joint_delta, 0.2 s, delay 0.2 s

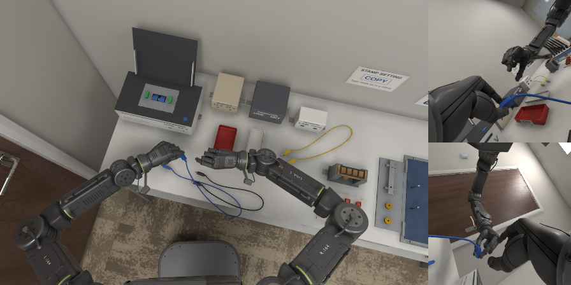R joints 64 56 -85 105 3 36 36, 478 -52 185, 38 78 -49, -31 61 73, 19, tips 13 17 104, 13 61 105, 5 36 62, -8 34 55, -18 33 50. L joints 51 50 -70 110 101 -11 -34, 506 24 150, 27 -62 -73, -38 63 -68, 0, tips 14 -30 104, 13 -47 106, 5 -38 53, -8 -35 47, -18 -35 43. Torso joints 763. Base. Camera 218 -74 1159, 31 -2 -95, -4 -100 1

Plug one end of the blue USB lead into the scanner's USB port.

R493469500487499483491501t500500500i500500500m500500500r500500500l500500499 L401434637454647411275500t501482493i504520492m500500500r500500500l501501501 B500500500
